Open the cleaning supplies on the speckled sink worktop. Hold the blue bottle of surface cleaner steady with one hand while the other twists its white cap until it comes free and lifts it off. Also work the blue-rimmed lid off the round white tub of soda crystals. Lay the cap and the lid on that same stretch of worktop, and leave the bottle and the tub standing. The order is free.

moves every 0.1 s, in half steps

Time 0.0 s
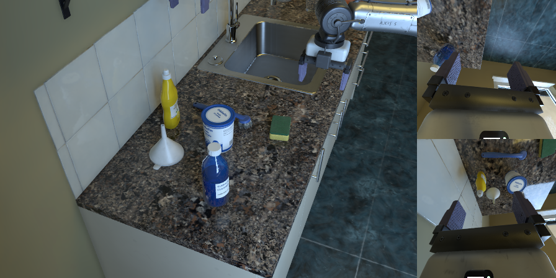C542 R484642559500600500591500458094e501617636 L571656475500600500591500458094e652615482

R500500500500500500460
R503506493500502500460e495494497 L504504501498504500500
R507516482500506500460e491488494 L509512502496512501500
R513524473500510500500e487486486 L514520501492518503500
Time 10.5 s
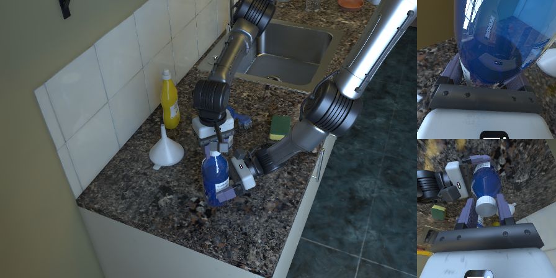C542 R500694453500600500409500459039e530633528 L498728452408526469468500595077e567645435

R500500500500500500493
L500500500500500500493
R500500500500500500493
L500500500500500500493
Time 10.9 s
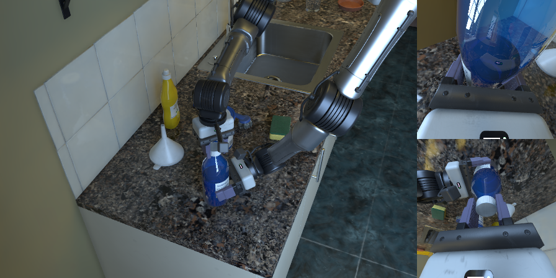C542 R500694453500600500409500459035e530633528 L498728452408526469468500595071e567645435

hold
hold
hold
R500500498500484500500 L500500500500500500493
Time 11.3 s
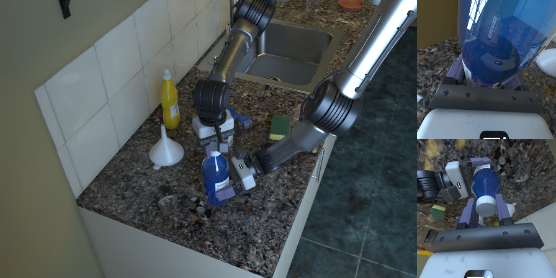C542 R500694453500600500409500459035e530633528 L498728452408526469468500595070e567645435

R500500498500466500500 L500500500500500500504
R500500500500444500500e487492504
R500500500500426500500 L500500502500506500504
R500500500500406500500
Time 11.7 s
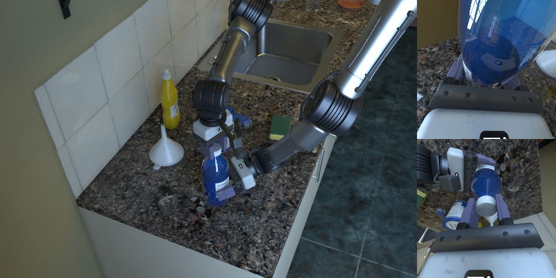C542 R500694453500600500434500425035e528632528 L498728452409526468467500594070e567646435

R500500500500394500500
R500500500500390500500
R500500500500392500500e480486504
R500500500500392500500 Le494498503
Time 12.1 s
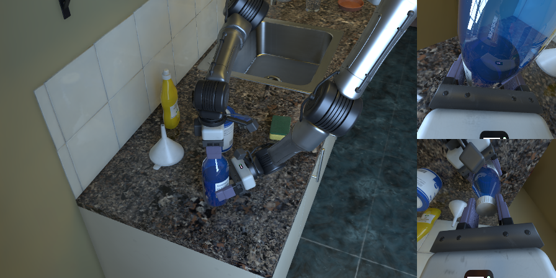C542 R500694453500600500507500400035e525630529 L498728452408526470469500595070e567645435

R500500502500390500500
R500500502500390500500
R500500502500390500500
R500500500500392500500
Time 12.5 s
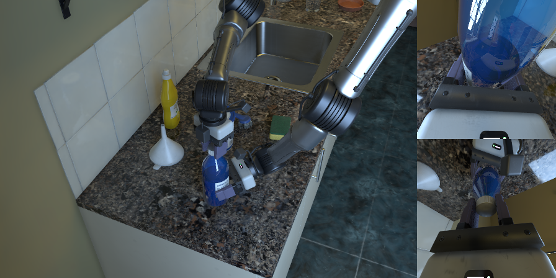C542 R500694453500600500577500436035e522627530 L498728452408526470469501595070e566645435

R500500500500392500500 L500500500
R500500500500390500500
R500500502500390500500e486484499
R500500502500390500500
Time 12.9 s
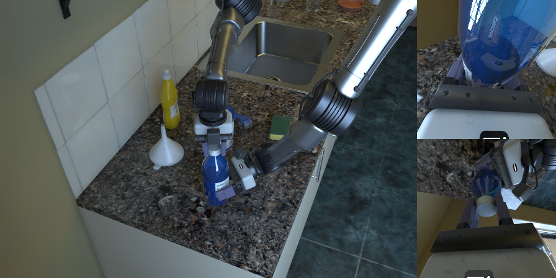C542 R500694453500600500599500511035e520625529 L498728452408526470469501595070e566645435

R498500502500392500500
R498500500500392500500
R498500500500390500500
R500500500500390502500
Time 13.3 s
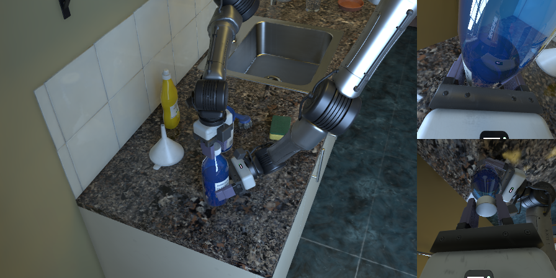C542 R500694453501600500562500579035e518622529 L498728452408526470469501595070e566645435

R500500502500390502500
R498500500500392500500e489486498
R498500500500392500500
R498500500500390500500
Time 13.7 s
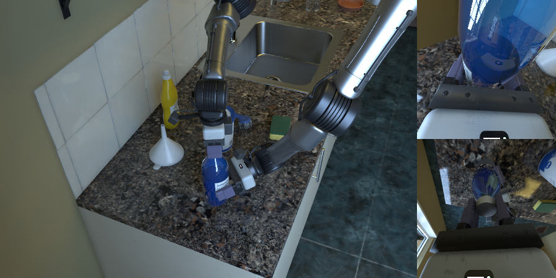C542 R500693453501600500487500599035e516620529 L497728452408526470469501595070e566645435

R500500500500394500500
R498500500500408502500
R500500500500428502510
R498500500500458500509
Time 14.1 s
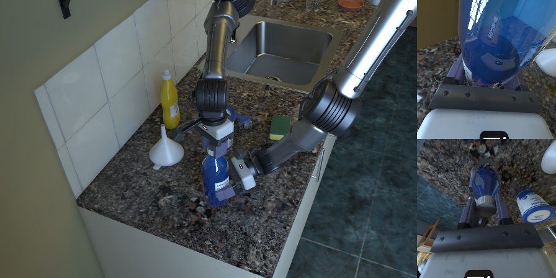C542 R500693453500600500432500574035e516619528 L498728452408526470469500595070e566645435

hold
hold
hold
hold
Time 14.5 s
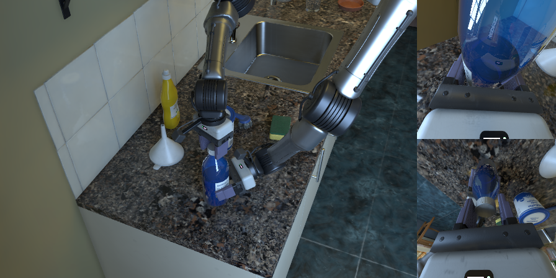C542 R500693453500600500431500572044e516619528 L498728452408526470469500595070e566645435

R502500500500504500500
R502500500500530500500
R500500500500562500500e500500500
R500500500500586500500
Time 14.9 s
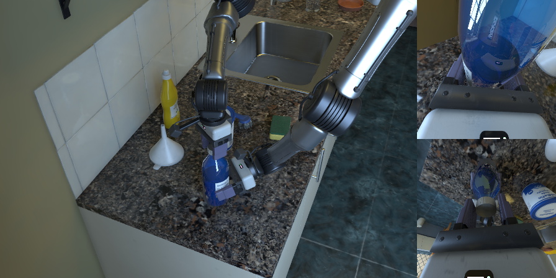C542 R500693453500600500456500590044e516619528 L498728452408526470469500595070e566645435

R500500500500596500500
R502500500500602500500
R500500500500604500500
R500502500500604500500
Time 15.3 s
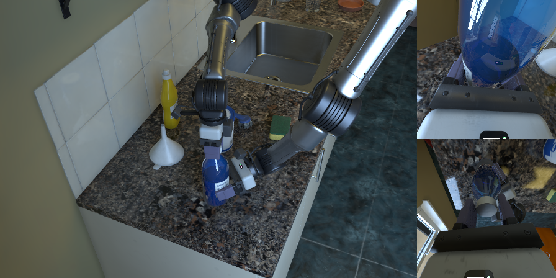C542 R500693453501600500528500596044e517621529 L498728452408526470469500595070e566645435

R500502500500600500500e504504501
R500500500500588500500
R500498500500570500500
R500500500500542500500
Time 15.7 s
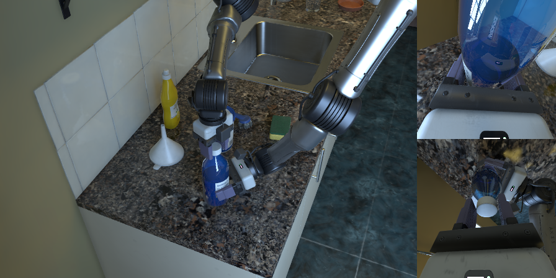C542 R500693453500600500576500564044e518622529 L498728452408526470469500595070e566645435

hold
R500500500
R500500500500500500493
hold
hold
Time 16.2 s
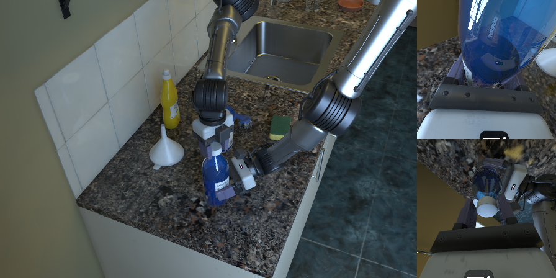C542 R500693453500600500579500562043e518623529 L498728452408526470469500595070e566645435

hold
R500500500500498500493
hold
R500500500500494500500
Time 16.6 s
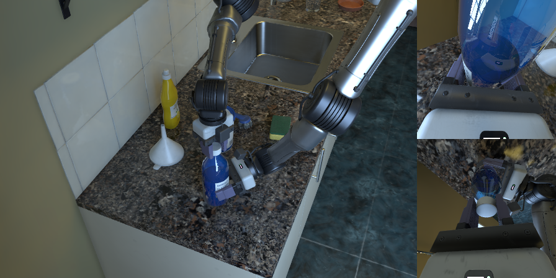C542 R500693453500600500578500563036e518623529 L498728452408526470469500595070e566645435

R500500500500470500500
R500500500500440500493
R500500500500412500504
R500500500500396500500
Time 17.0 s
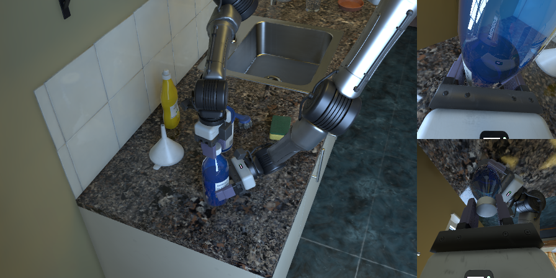C542 R500693453500600500548500588035e517622529 L498728452408526470469500595070e566645435

R500500500500390502500
R500500500500390502500
R500500500500388500500e491484496
R500500500500392500500
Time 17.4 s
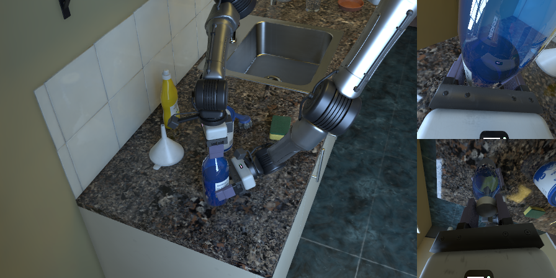C542 R500693453501600500470500595035e516619529 L498728452408526470469500595070e566645435

R500500500500408502500
R500500500500428500500
R500496500500458500500
R500492500
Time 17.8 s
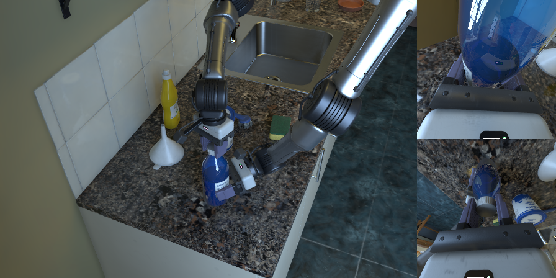C542 R500693453500600500426500567035e515618528 L498728452408526470469500595070e566645435

R500490500500498500500
R500490500
hold
hold
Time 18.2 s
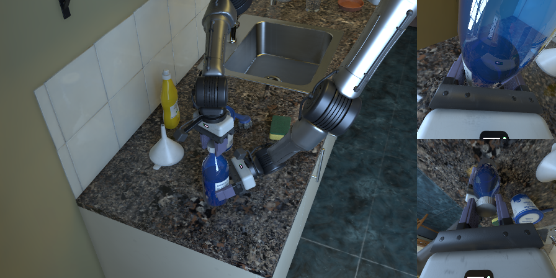C542 R500691453500600500425500566035e514617529 L498728452408526470469500595070e566645435

hold
R500480500 L500500500500500500525
R503460504500498500500
R518454519500492500500
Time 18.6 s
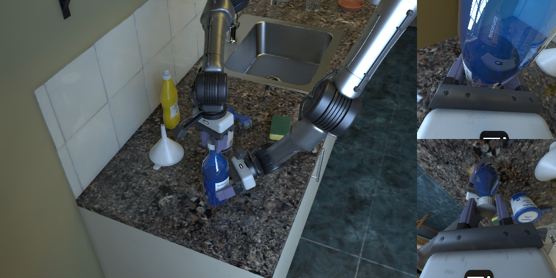C542 R500687454500600500425500566035e512616531 L498728452408526470469500595070e566645435

R539466538500484500500
R557486555500482500500e462498558
R569506565502482500500
R576522569502482498500
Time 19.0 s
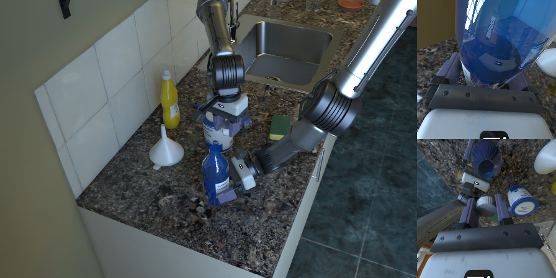C542 R511683464499600500417499556035e504615542 L497728452408526470469500595094e566645435

R577530567502482498500 L504500501
R575538566500482500500 L513494506
R574544562500484500500 L526488507
R574550560502484498500 L537484512
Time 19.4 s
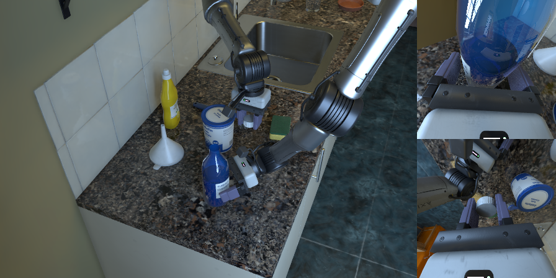C542 R527691478499600500411499545035e503621552 L500727454408526470469500595094e567645433

R571554554500482498500 L543482512
R568560551500480500500 L545482514
R567566547500480500500 L545484512500504500500
R564572537500480500500 L544486506500514500500
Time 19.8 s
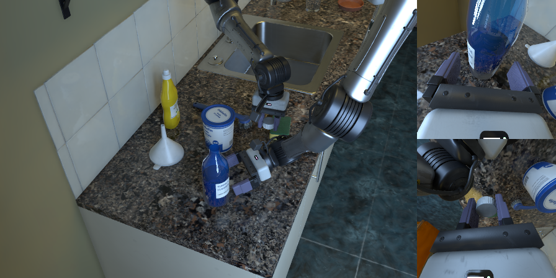C542 R542703489500600500405500532035e507629557 L510723456408526471470500595094e570643427

R556580530500478500500 L540490497500520500500e529490456
R548584520500478500500 L537496481500526500500e538490452
R541584511500478500500 L536502473500528500500e540488452
R526578499500480500500 L530504466500528500500e531484458
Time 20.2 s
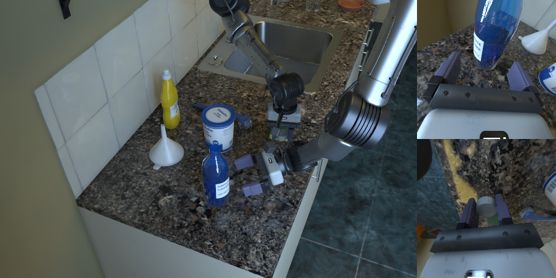C542 R553721493500600500401500517035e516637556 L518722453404526487487500599094e577641417

R515572495500482500500 L526506467500526500500e530484462
R505562495500486500500 L524506465500524500500e530488466
R502552498500488500500 L525508469500522500500e533492470
R502544500 L521506472500520500500e532492476
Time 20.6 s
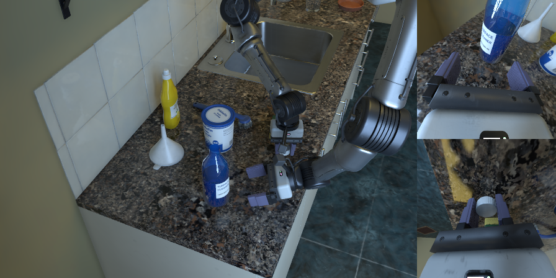C542 R555735493500600501400500506035e523642552 L524723446404527504505500600094e584638410

R500536498 L520504474500516502500
R500528500 L518502478500514502500
R498518502498500500517 L517502483500512500500
R500508500 L508500490
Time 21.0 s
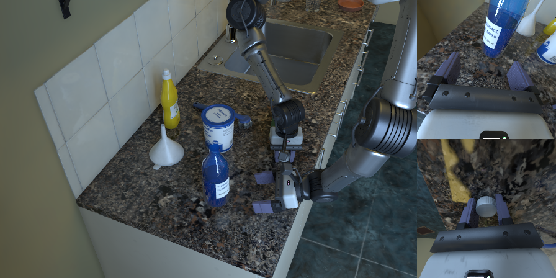C542 R555741492500600500400500505035e527645551 L527724442405526515515500599094e587636407

R500502500500500500500
hold
hold
hold
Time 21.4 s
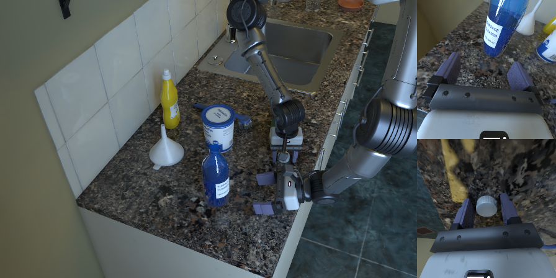C542 R555741492500600500400500505052e527645551 L528724441405526515516500599094e587636406

hold
hold
R500478500 L499502508500502500500
R500456500500500500493 L497502517500506500500
R496438501498500502500 L494502525500508498500
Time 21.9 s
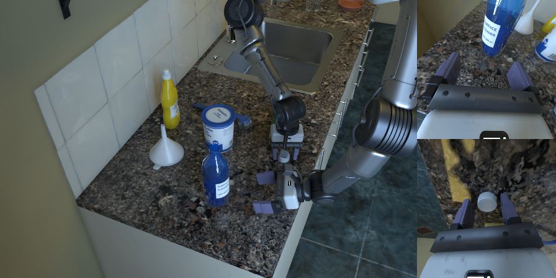C542 R555737492500600500400500505052e524643551 L528724443405526517518500598094e587637407

R496434499497498505500 L493502530500510498500e499506504
R488444492490492514493 L494504536500510498500e505510505
R482464489484486523500 L497506537500512498500e499508508
R474480489481484528493 L497504541500514498500
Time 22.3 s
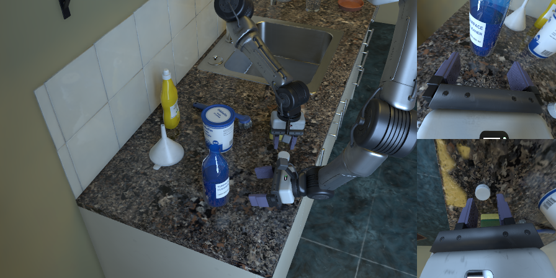C542 R553725491490599493400490499039e517638553 L527725450407528524525500597094e586638408

R467490488481484530500 L497504541498516498500
R462496491481486530496 L498504543497518496500
R465500496481486530500 L498504545497518496500
R464502505483486532500e505514528 L498504547499518496500
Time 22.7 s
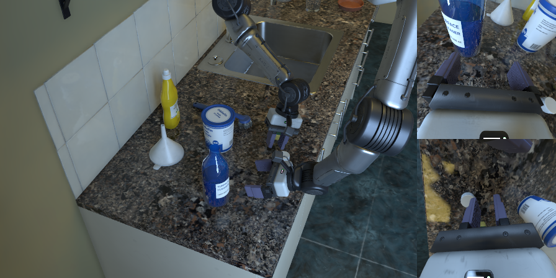C542 R545724489471593477406468492028e516637554 L526726459411530535537501593094e583639411

R465502510484486533500e509522539 L498502545500518498500e488504510
R467502518484486533500e511528551 L496502543500518498500e496504509
R470500524486486533500e509522549 L496500543500520498500
R471498532486488533500e509518547 L496500543500520498500
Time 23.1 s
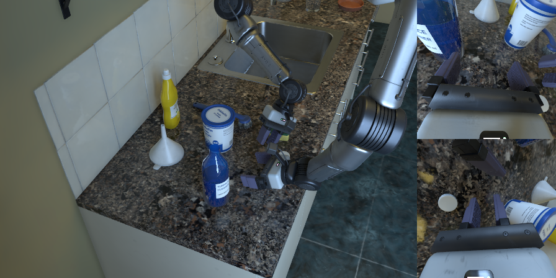C542 R538724493453580463417445487028e518642563 L526726469417532547550501587094e581639413

R472496536486488535500e512520553 L493500542498518498500
R475492543486488535500e513520561 L494500544498518498500
R481490550488490537500e516520566 L493498542500518498500
R481486554488490537500e516518566 L489498541500518498500e484502513
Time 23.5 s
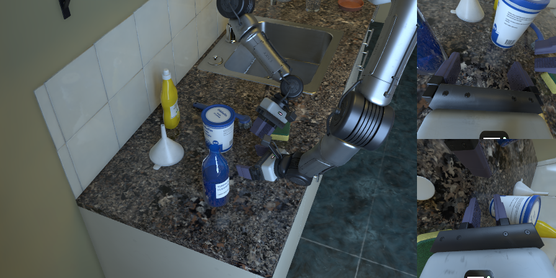C542 R533723502438562452435425487028e521646576 L524726478425533557561501579094e576639416

R482484558488490537500e517514570 L489500539500518498500e492506512
R485480562488492537500e519510568 L490502536500516498500
R487478563488494537500e523510569 L488500535500514500500
R487476563489494539500e522506565 L485500531500514500500
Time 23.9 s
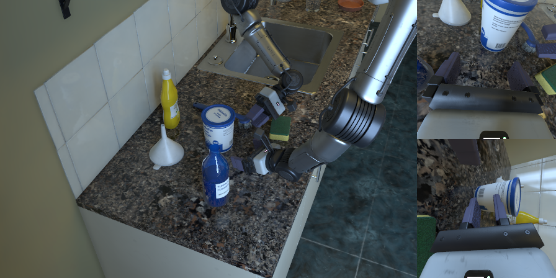C542 R530719515427539444458410491028e525648590 L522726486432534566570501572094e573640419

R487474561491494538500e522506563 L487502531500512498500
R487474553490496536500e517502548 L485502527500510500500
R486476543490498532500 L487504527500510500500e486506521
R485480529491498528500 L488506523500510500500e491506520
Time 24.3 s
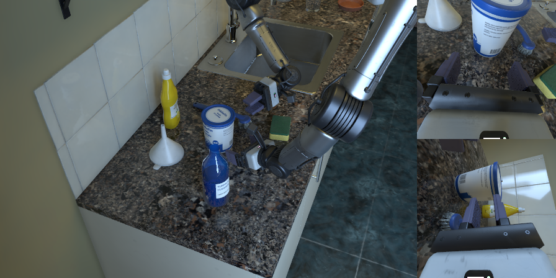C542 R527713526422515439484401496028e528649600 L519727492438534571576501565094e568640424

R482486515494498525500e508502511 L488506521500508500500e493506520
R482490503496500521500e514506508 L489506516500506500500
R485494497497500515500e513508504 L490504514500504500500
R491496496498500509500 L495502507
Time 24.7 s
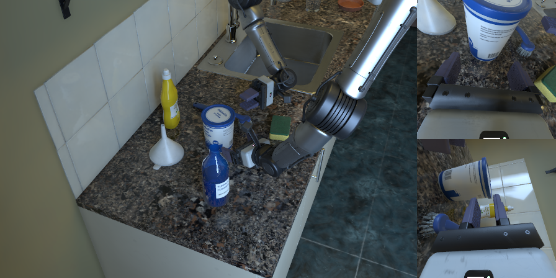C542 R524711528421501438499400500028e530650602 L516728496442534574579501562094e566641428

hold
hold
hold
R493500495 L490512510
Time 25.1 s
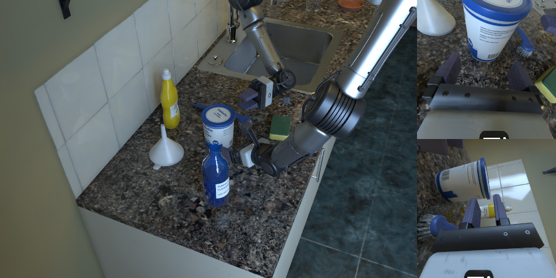C542 R523711528421500439500400500028e530650602 L516728496442534574579501562094e566641428

R486500490 L482522522
R481500487 L475524531
R481500487 L473522531
R483500487 L475516531500500498500
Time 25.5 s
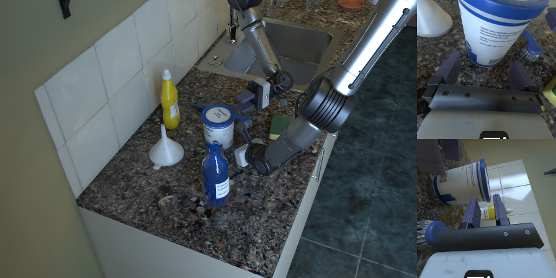C542 R520711525421500439500400500028e529650600 L512733501442534574579501561094e564645438

R486500488 L477508531
R490500490 L476504527500500500500e500510531
R490500492 L478504524e501512530
R493500493 L484502521e499506527
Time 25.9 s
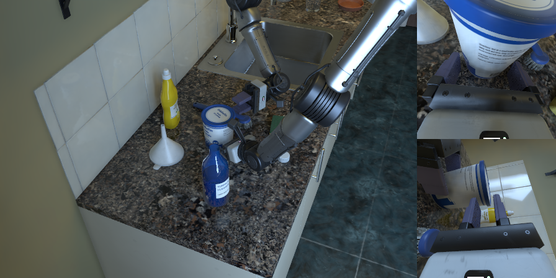C542 R517711523421500439500400500028e528649599 L507734507442534574579500561094e563647446

R493500495 L489500516500500500493
R495500495 L494500509
R495500497 L496502503500500500493
R495500497
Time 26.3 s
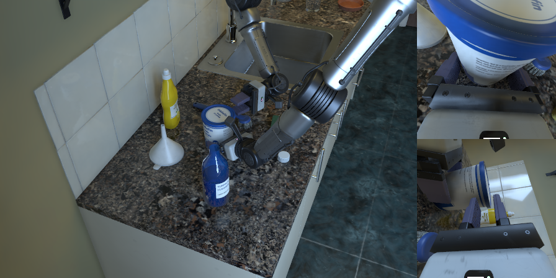C542 R516711522421500439500400500028e528649598 L505734510442534574579500561094e562647449

R498500498
hold
hold
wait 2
R493500495
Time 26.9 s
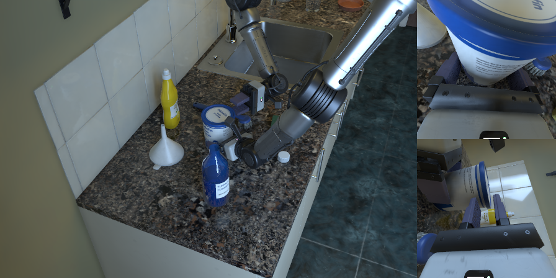C542 R516711522421500438500400500028e528649598 L505734510442534574579500561093e562647449

R486500490
R486498488
R491500494
R495500497
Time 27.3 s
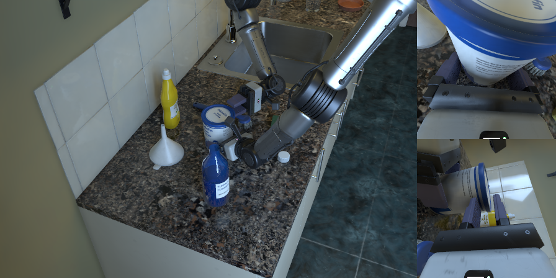C542 R513711520421500438500400500028e527649597 L505734510442534574579500561093e562647449

hold
R500500500500500500493
hold
R500500500500500500493
hold
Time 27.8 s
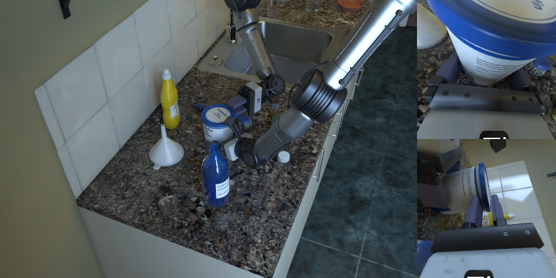C542 R513711520421500439500400500021e527649597 L505734510442534574579500561093e562647449

R500500500500500500493
hold
R500500500500500500493
hold
R500500498500500500494
hold
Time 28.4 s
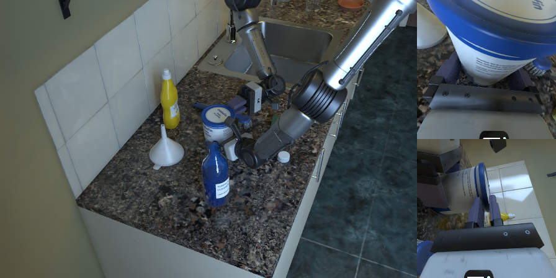C542 R513711520421500439500400500014e527649597 L505734510442534574579500561093e562647449

hold
hold
R498500500500500500497 L500500502
hold
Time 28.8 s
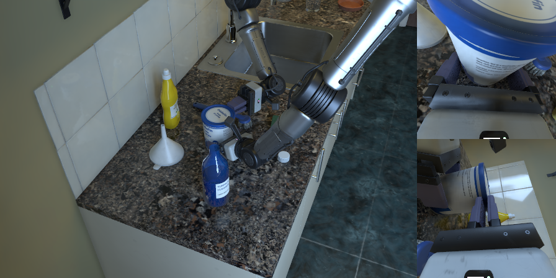C542 R513711520421500439500400500009e527649597 L505734510442534574579500561093e562647449

R498500500500500500497
R498498500
R498494500 L500502502
R500490498
R500488498
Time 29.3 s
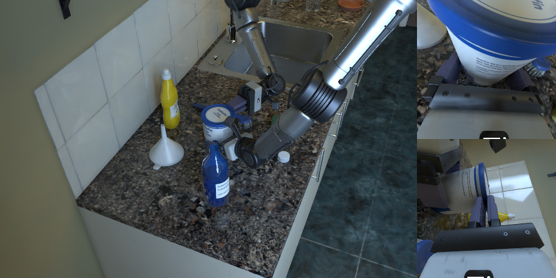C542 R513710520421501439500400499009e527648597 L505734510443533575579499561093e562647449

R499484496
R498482498
R498486500
R500488500
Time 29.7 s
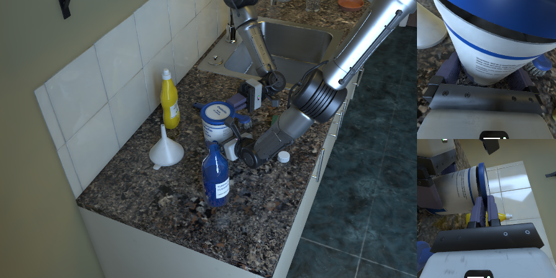C542 R513707520421500439500400500009e526647599 L505734510442534574579500562093e562647449

R500488500
R500490500
hold
hold
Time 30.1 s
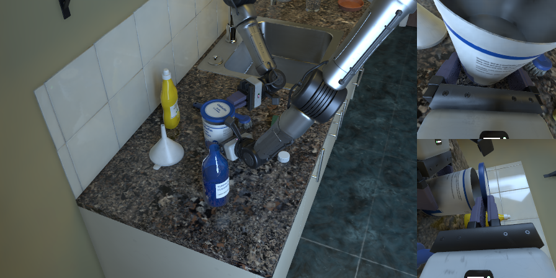C542 R513705520421500439500400500008e525647600 L505734510442534574579500561093e562648449

hold
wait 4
R500482502e489490504 L502502500500500500510
R502462500500500498500e480482514
R499444496503500495500e473474521
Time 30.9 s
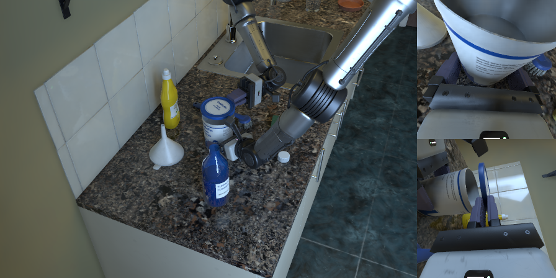C542 R513702520421500439500400500008e523645601 L505734510442534574579500561093e563648449

R502434489505498495500e471470522 L500502500
R500422480505498495500e469468518
R500416469507498493500e469470510
R505416458506498491500e471474497
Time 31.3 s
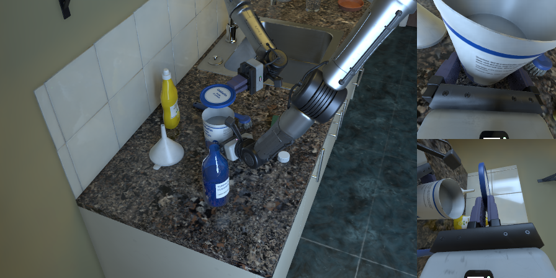C542 R514686516422507438495400495008e516638605 L505735510442534574579500561094e563648449

R509426450508498490500e474482480 L501498496
R516458432510498488500e484498456 L513492483
R524494420512496486500 L524484467
R527536426510496486500 L534478453
